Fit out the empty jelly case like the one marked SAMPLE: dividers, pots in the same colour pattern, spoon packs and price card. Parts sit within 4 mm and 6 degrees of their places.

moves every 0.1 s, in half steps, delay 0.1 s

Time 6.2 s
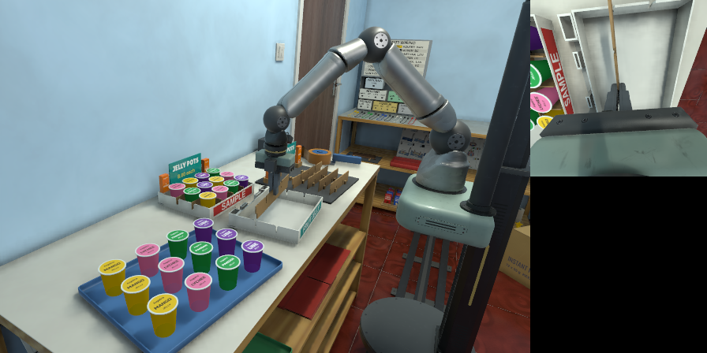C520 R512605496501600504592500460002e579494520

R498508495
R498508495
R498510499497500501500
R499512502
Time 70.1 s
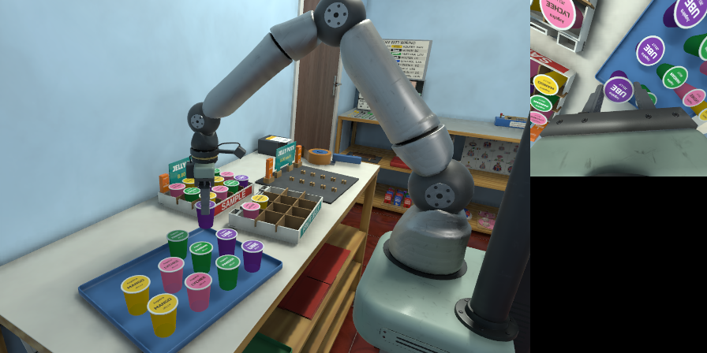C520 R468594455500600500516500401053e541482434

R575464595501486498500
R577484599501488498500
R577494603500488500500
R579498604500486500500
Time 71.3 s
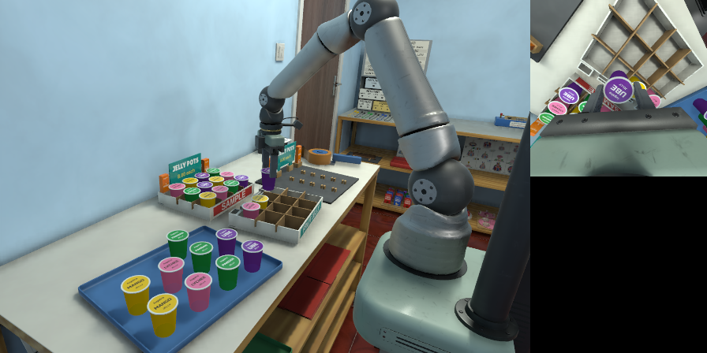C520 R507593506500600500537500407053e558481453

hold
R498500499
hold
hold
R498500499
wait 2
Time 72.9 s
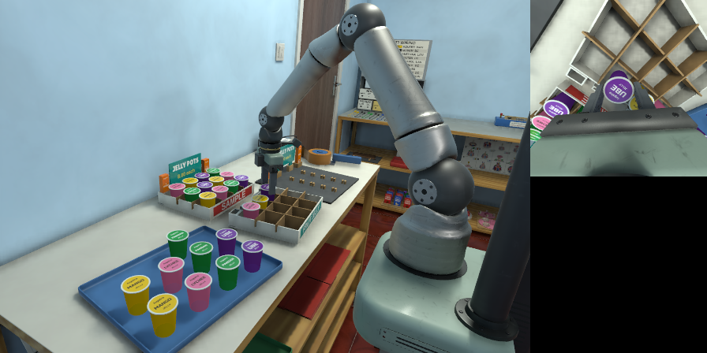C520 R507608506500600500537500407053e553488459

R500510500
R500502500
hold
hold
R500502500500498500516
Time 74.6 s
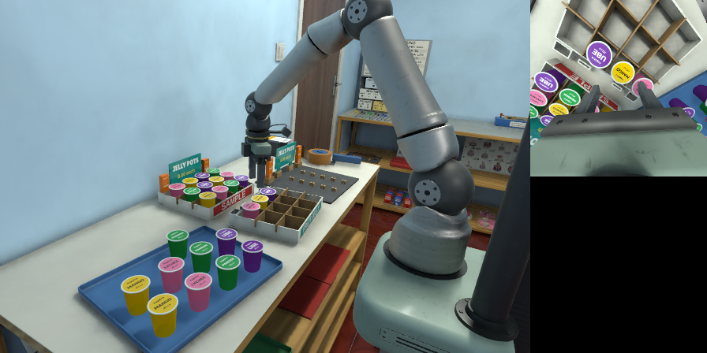C520 R494594488500600500531500405069e552481446

R427496406500510500500
R427500406500510500500
R427500406500510500500
R427500406500510500500
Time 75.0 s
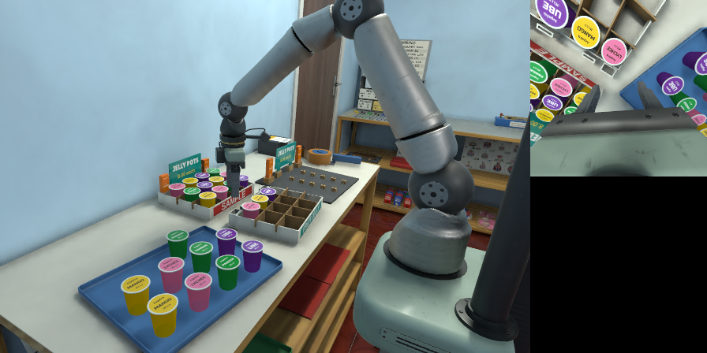C520 R478594467500600500524500403069e544481438

R426500408500510500500
R429502407500510500500
R427504406499510502500
R431508412499508502500
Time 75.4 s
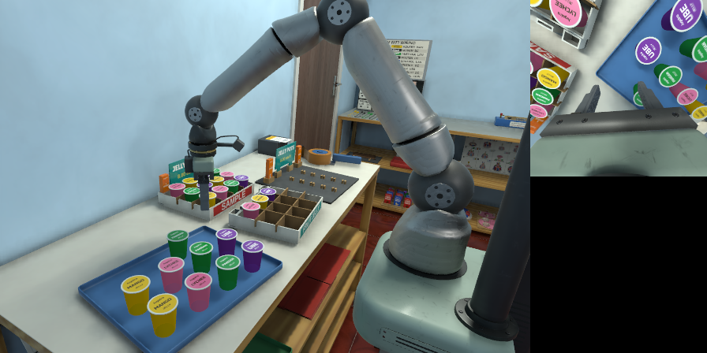C520 R462594446500600500516500401069e535485430

R439514421500506500500
R456520441
R477528470
R493524492
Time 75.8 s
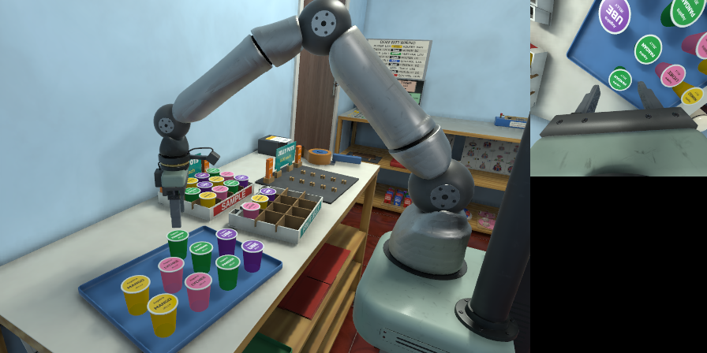C520 R452599433500600501513500401069e527490425

R498512499
hold
hold
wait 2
R502500501
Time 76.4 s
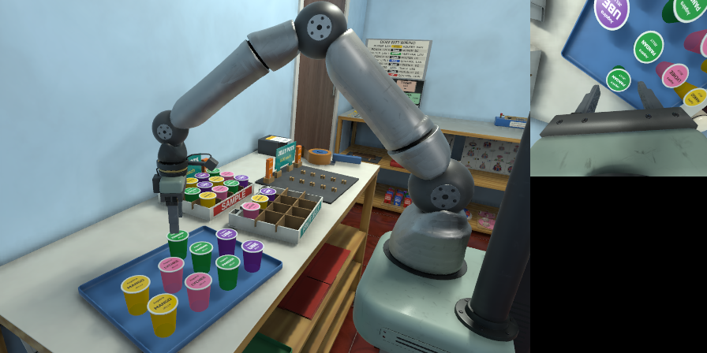C520 R452600433500600500513500401069e526491425

hold
hold
R500498500
hold
R500502500
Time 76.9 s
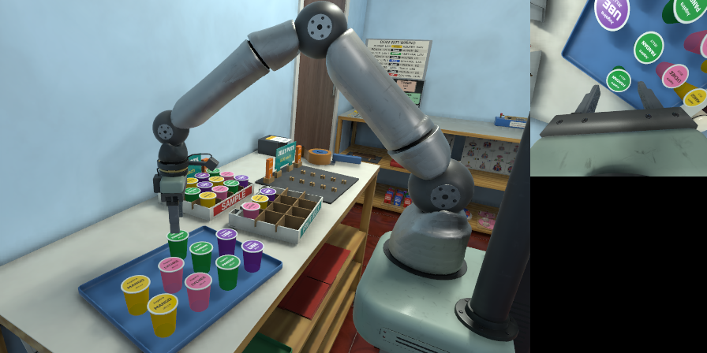C520 R452600433500600500513500401069e527490425

R500514500
R500528500
R498536499
R500538500
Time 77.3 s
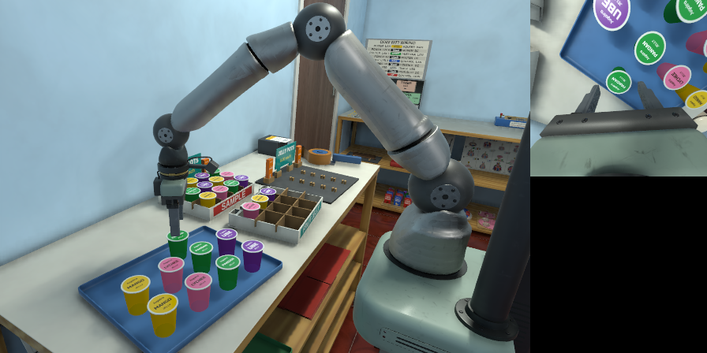C520 R452604433500600500513500401069e524493426

R500532500
R500524500
R501514498
hold
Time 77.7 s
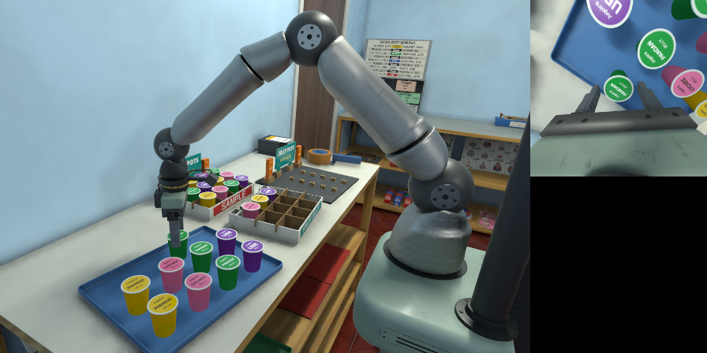C520 R452611433500600500513500401069e522495426

hold
hold
R500500500500500500471
hold
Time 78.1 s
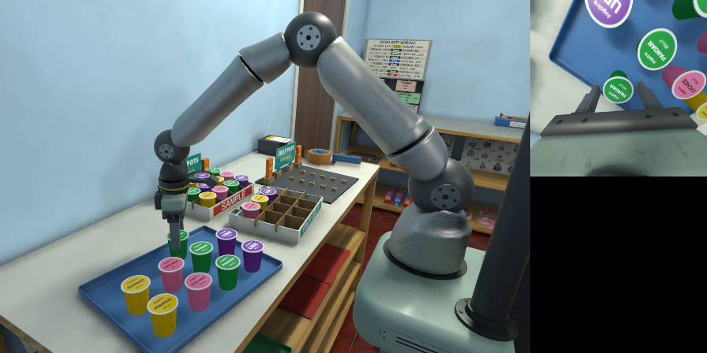C520 R452611433500600500513500401053e522495426

hold
hold
R500490500
R500474500
R503452504
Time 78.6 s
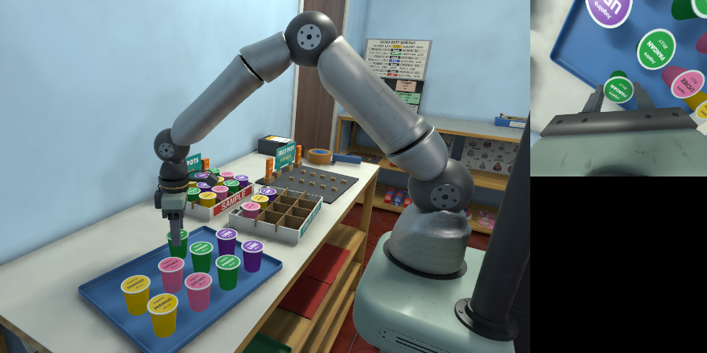C520 R452608433500600500513500401053e523494426

R506434510
R517424527500498500500
R538422553498496499500
R556436579498494499500
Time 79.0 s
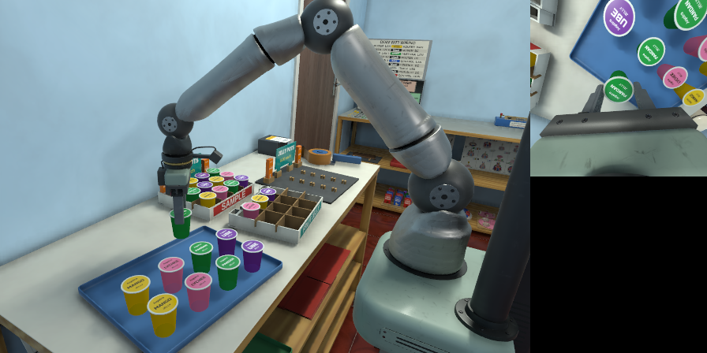C520 R456592439500600500515500401053e532486427

R567458593500492500500
R569480597500490500500
R570492599500490500500
R571498602501492498500
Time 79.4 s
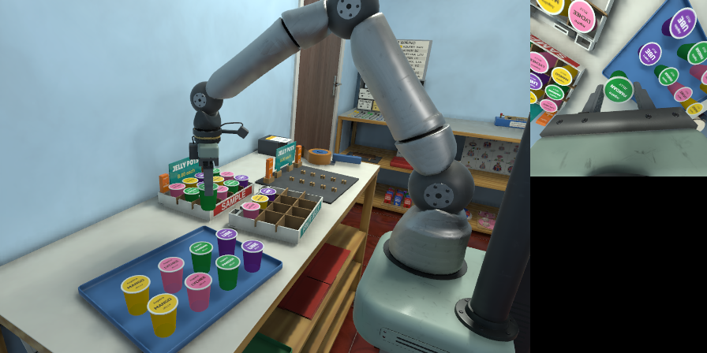C520 R471587461499600500522500402053e544480434

R574500601501492498500
R574500601500492500500
R574498601500492500500
R573498603500492500500
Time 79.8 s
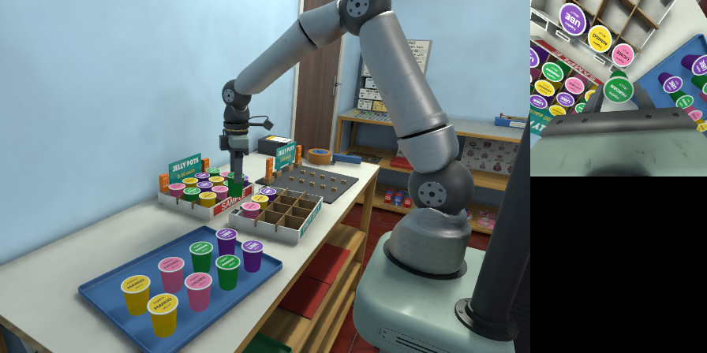C520 R488587483500600499528500404053e552479442

R571500602500492500500
R572502600501492498500
R572504600503492499500
R567508596502492501500
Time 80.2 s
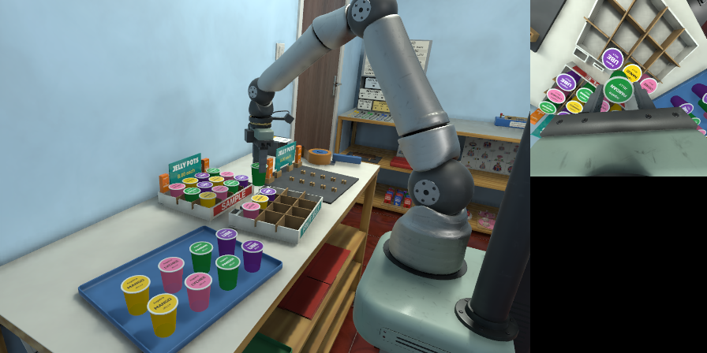C520 R503587506500600500534500406053e557481451

R563512587500494500500
R546518564
R525528535
R509526514
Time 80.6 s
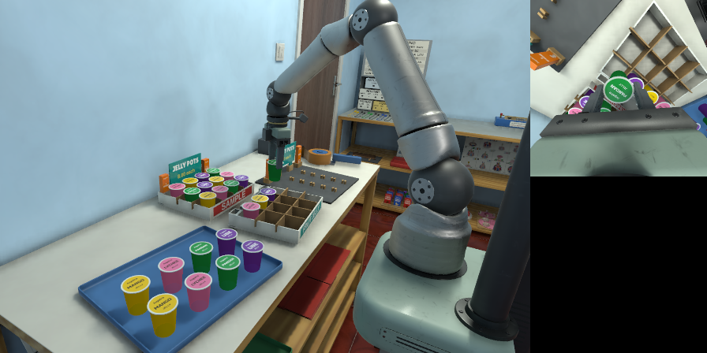C520 R513591520500600500536500407053e560485459

hold
hold
hold
hold
R501516498
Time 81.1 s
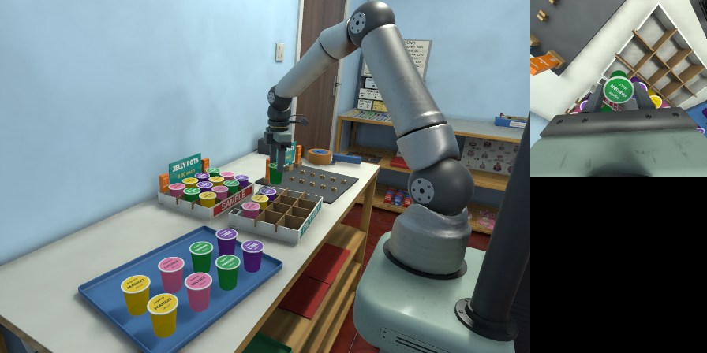C520 R514593520500600500536500407053e560485460

R501534498500498500500
R500550500
R500556500
R500552500
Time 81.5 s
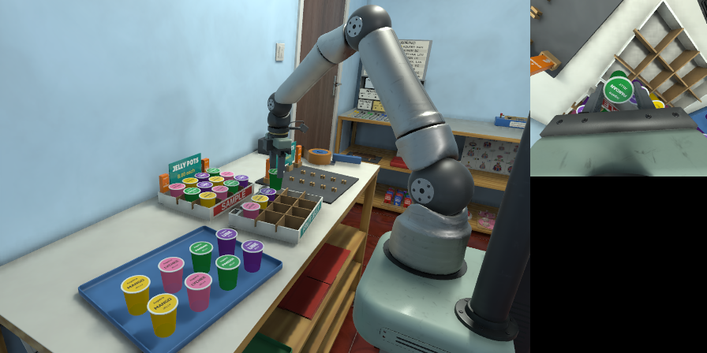C520 R514601520500600500537500407053e557489463

R500538500
R500528500
R500520500
R498512499
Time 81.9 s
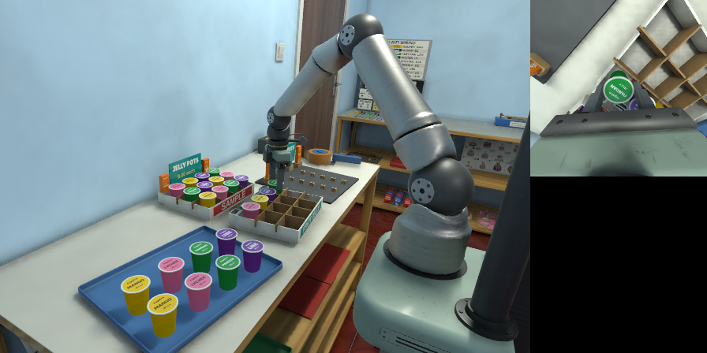C520 R514609520500600500537500407053e556492466

hold
hold
hold
R500500500
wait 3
R500500500500500500516
hold
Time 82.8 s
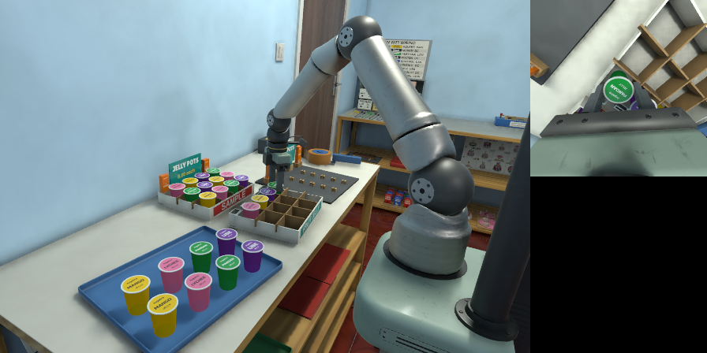C520 R514610520500600500537500407053e555492466

hold
hold
R500494500
R500480500
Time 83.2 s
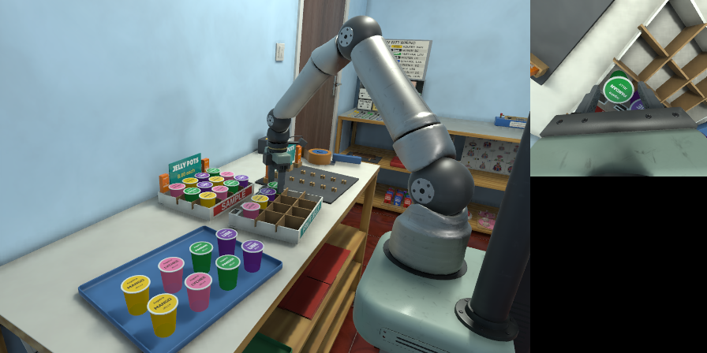C520 R514610520500600500537500407069e556492466

R497462496
R492446485
R484442462500502500500
R467450429500506500500
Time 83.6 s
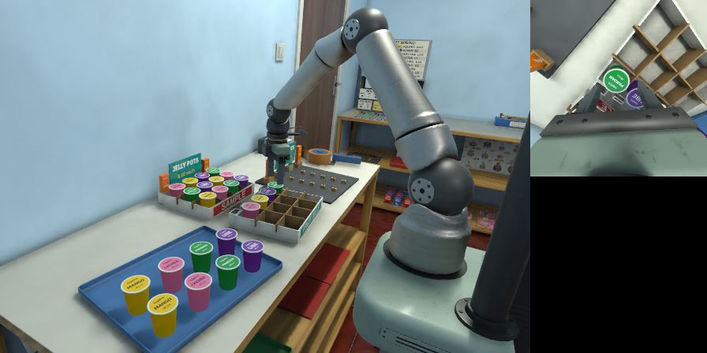C520 R512599516500600500537500407069e558486460

R456466403500508500500
R451480391500508500500
R451490391498508499500
R449496390498508499500
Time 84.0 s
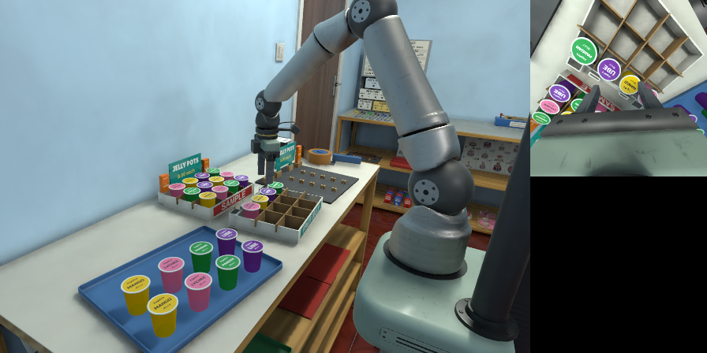C520 R502594493500600500531500405069e556479447

R450500388500508500500
R450500388500508500500
R450500388500508500500
R450500388500508500500
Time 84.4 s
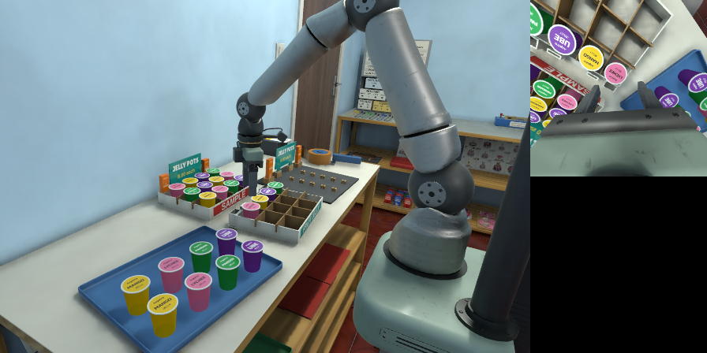C520 R491594469500600501525501403069e552477436

R449500386497508501500
R448500387497510501500
R450500388500510500500
R447502389500508500500
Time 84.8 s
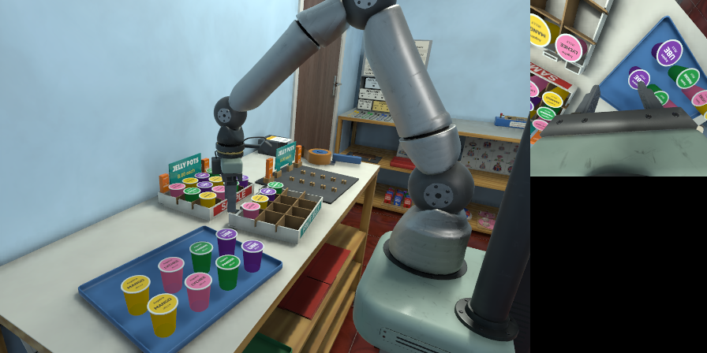C520 R479594444500600500518500402069e547477427

R450506393500506500500
R456512403500506500500
R465518423
R482528457
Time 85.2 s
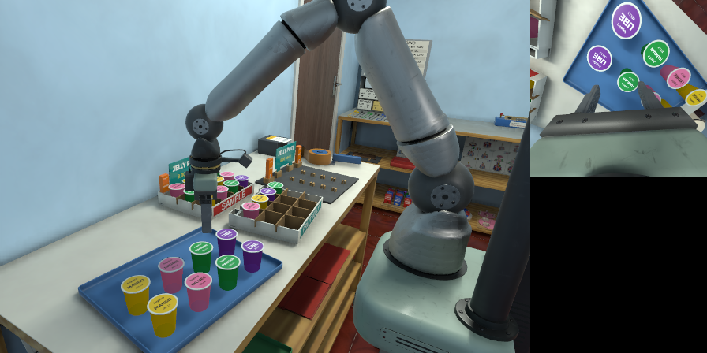C520 R470596423500600501513501401069e539480420

R493528483
R497516496
hold
hold
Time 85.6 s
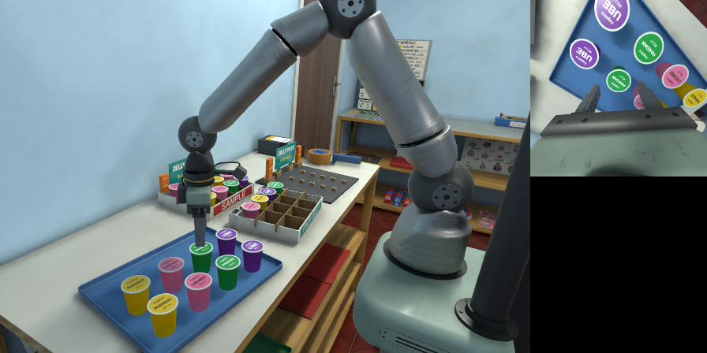C520 R469600420500600500513500401069e536481419

R500514500
R500528500
R500536500
R500538500
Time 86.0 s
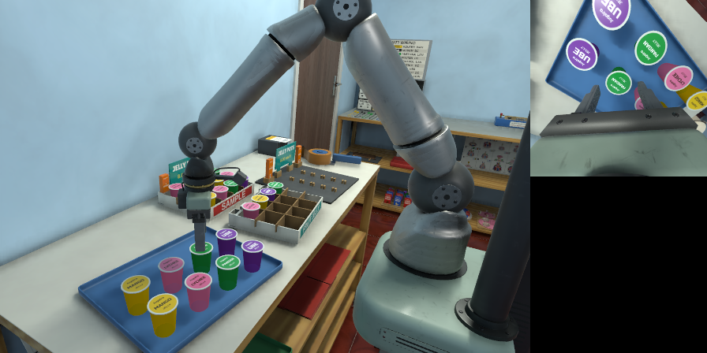C520 R469605420500600500513500401069e534483420

R500532500
R500524500
R500512500
hold
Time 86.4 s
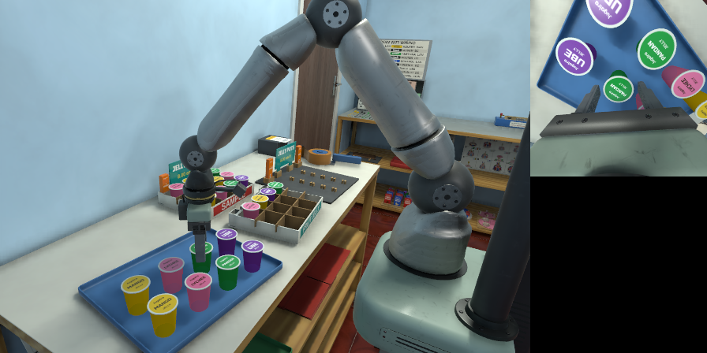C520 R469611420500600500513500401069e531486420

hold
R500500500500500500471
hold
hold
hold
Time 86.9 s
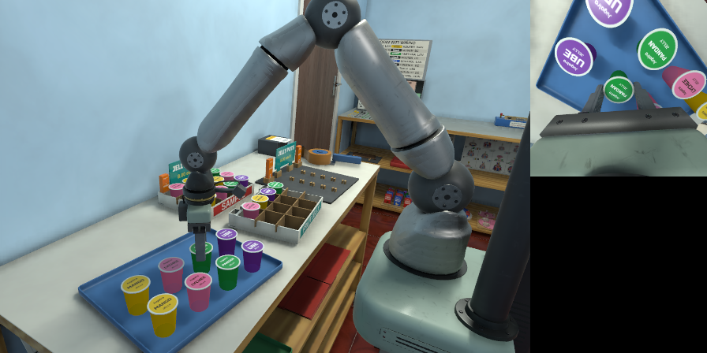C520 R469611420500600500513500401053e531486420

R500496500
R500482500
R502464501
R503440504
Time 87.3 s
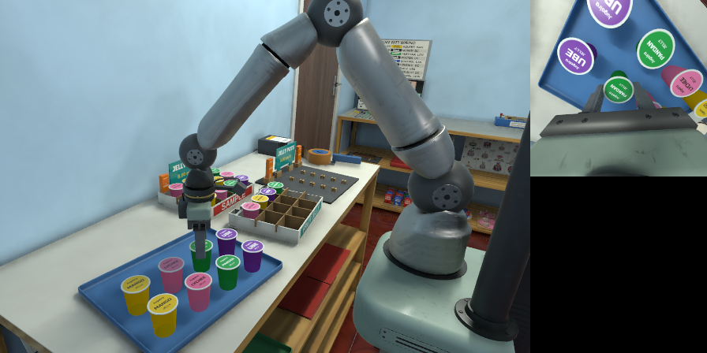C520 R469607420500600500513500401053e533484420

R507422508
R524414528
R542416553498496499500
R563448578498490499500
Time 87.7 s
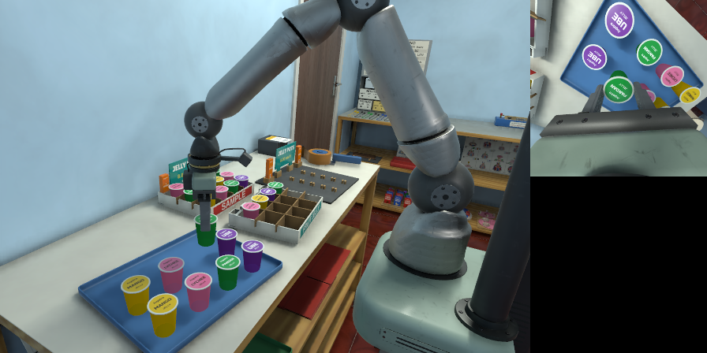C520 R474589427500600500515500401053e546476420

R576482592500486500500
R581498601500484500500
R583500601501484498500
R582500599501484498500
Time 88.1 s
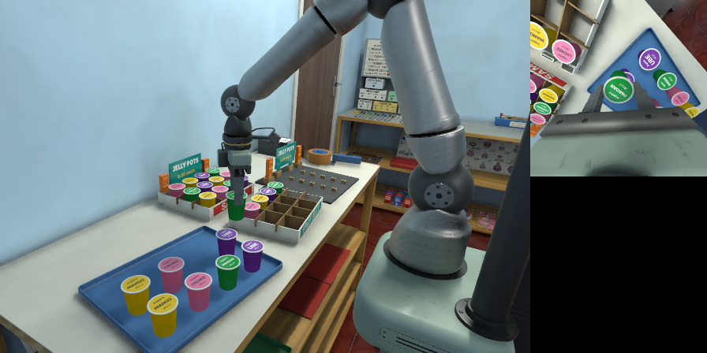C520 R491587448500600500526500403053e558471425

R579500595500484500500
R575506591500486500500
R563516578501490498500
R538526549
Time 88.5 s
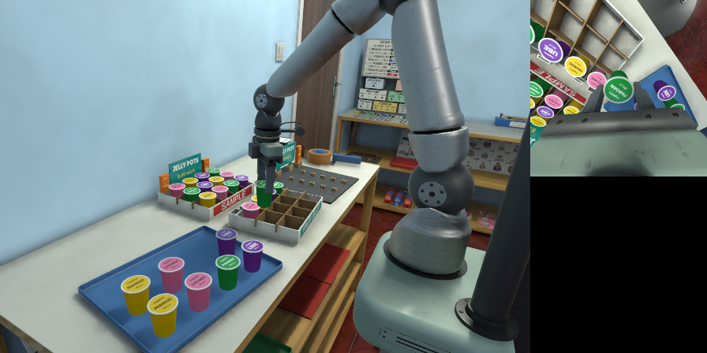C520 R507588468500600499536499407053e564470430

R517532520502498501500
R504522505
R502506501
hold
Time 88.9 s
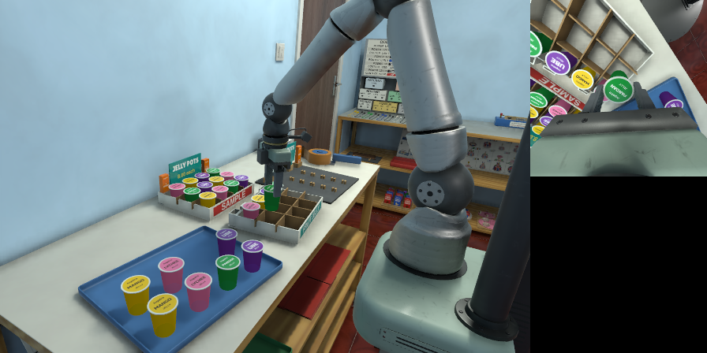C520 R510593471500600500537500407053e563471433

hold
hold
R498500499
hold
R498500499
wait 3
R500516500
R500532500
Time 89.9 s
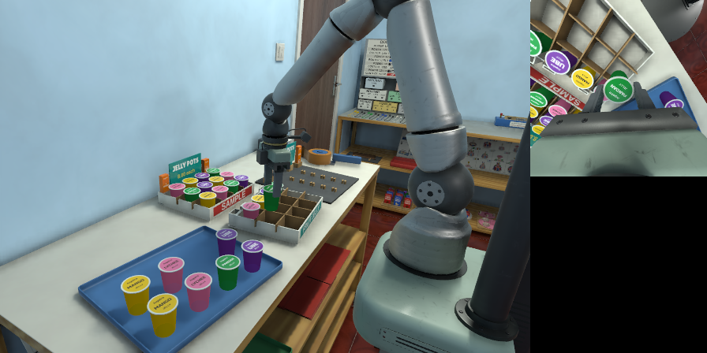C520 R509594470499600500537500407053e562472433

R500548500
R500556500
R500552500
R501540498
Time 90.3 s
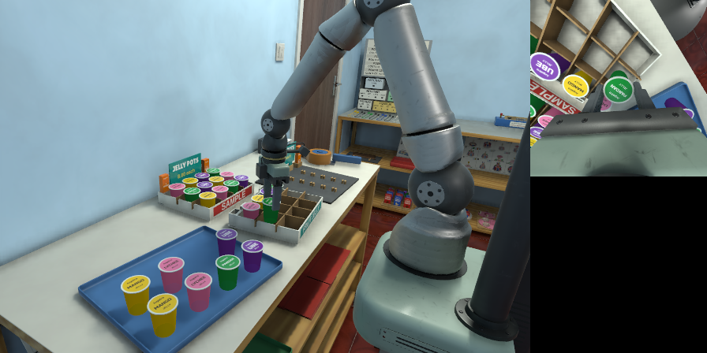C520 R509606471500600500537500407053e556476439

R501528498
R500520500
hold
hold
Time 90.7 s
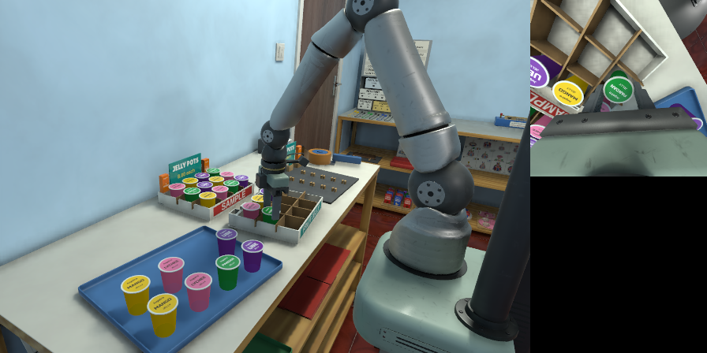C520 R509610470500600500537500407053e553478441

R499500502
hold
R500500500
hold
R500500500500500500516
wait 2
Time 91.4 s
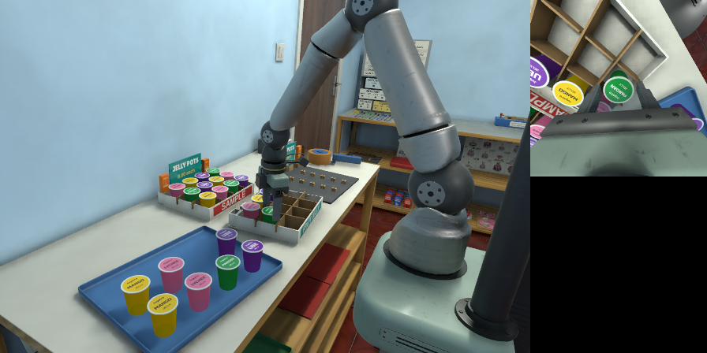C520 R509610470500600500537500407069e553478441

hold
R500492500
R500474500
R497454494
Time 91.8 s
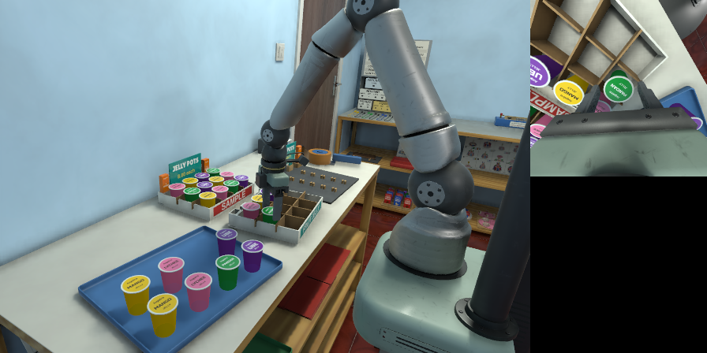C520 R509608470499600500537500407069e555477439

R486440484498504499500
R467440460498510499500
R441454431500516500500
R424472411500520500500
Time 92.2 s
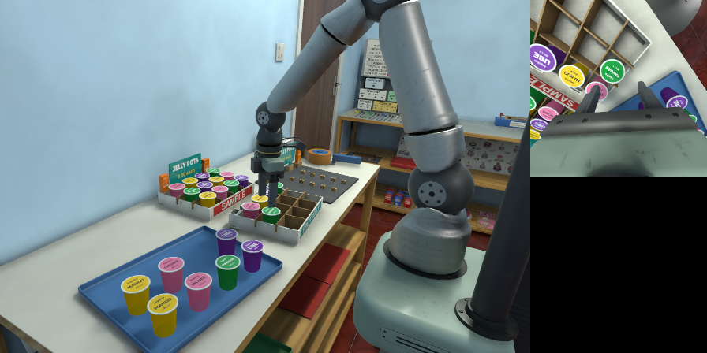C520 R502596462499600500530500405069e558473431

R419490404500520500500
R424502408500520500500
R429512416500518500500
R447520437500512500500
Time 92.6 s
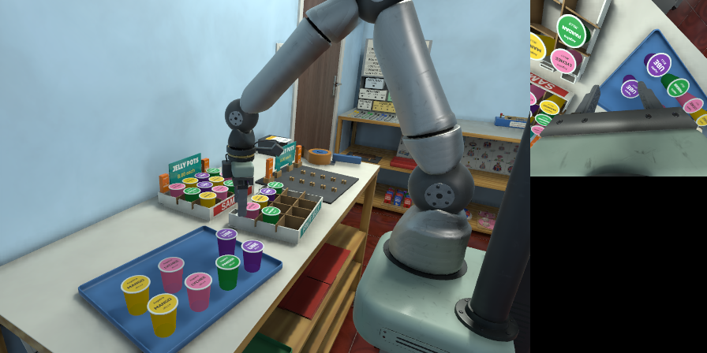C520 R485595442500600500515500401069e549475425

R473530466
R490528488
hold
R500502500
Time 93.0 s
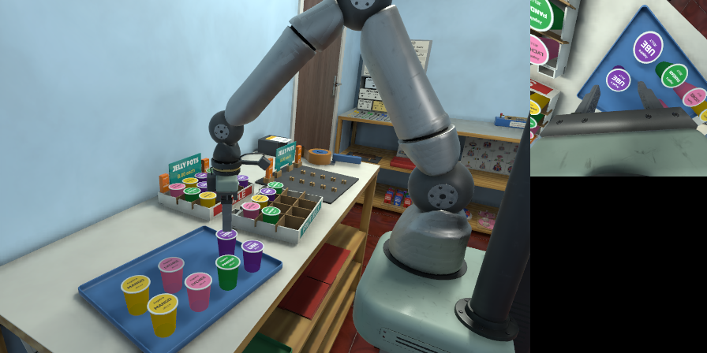C520 R481600437500600500513500401069e544478424

hold
hold
R500514500
R499528502
R499538502
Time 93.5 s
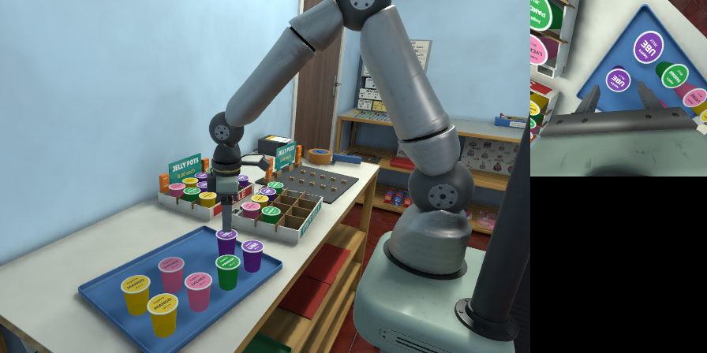C520 R481602437500600500513500401069e542479425

R502538501
R500532500
R501524498
R501512498
